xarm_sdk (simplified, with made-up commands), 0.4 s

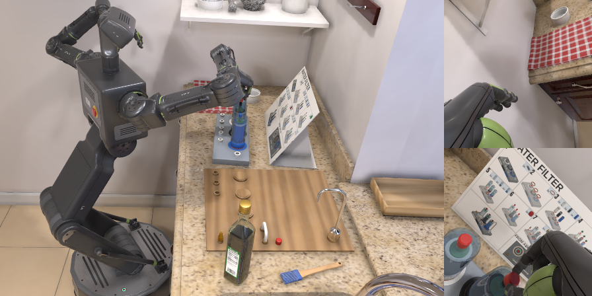R 503 -179 206, 0 1 -100, 91 -41 0, 6, tips 16 32 124, 16 61 125, 7 45 62, -10 42 56, -22 42 51. L 260 405 250, 0 -1 -100, -100 0 0, 96, tips 15 12 123, 21 -106 124, 4 -106 125, -13 -107 122, -28 -104 102. Base. Camera -466 -1403 1022, 48 67 -57, 83 -55 7
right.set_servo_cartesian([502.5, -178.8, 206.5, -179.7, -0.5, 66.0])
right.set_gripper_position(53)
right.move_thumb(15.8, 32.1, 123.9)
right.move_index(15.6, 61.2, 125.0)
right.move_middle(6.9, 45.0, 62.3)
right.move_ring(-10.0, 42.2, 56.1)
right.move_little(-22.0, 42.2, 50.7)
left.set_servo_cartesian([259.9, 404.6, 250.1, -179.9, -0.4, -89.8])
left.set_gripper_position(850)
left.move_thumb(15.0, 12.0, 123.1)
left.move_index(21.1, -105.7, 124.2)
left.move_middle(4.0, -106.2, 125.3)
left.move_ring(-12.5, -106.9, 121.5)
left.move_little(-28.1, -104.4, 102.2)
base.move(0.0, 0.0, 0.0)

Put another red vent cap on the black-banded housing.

right.set_servo_cartesian([501.7, -181.5, 203.3, -179.7, -0.5, 66.0])
right.set_gripper_position(0)
right.move_thumb(17.2, 45.1, 119.9)
right.move_index(17.5, 49.4, 121.1)
right.move_ring(-10.5, 41.6, 56.9)
right.move_little(-21.4, 41.3, 51.0)
left.set_servo_cartesian([260.0, 404.3, 250.1, -179.9, -0.4, -89.9])
base.move(0.2, 0.0, 0.0)
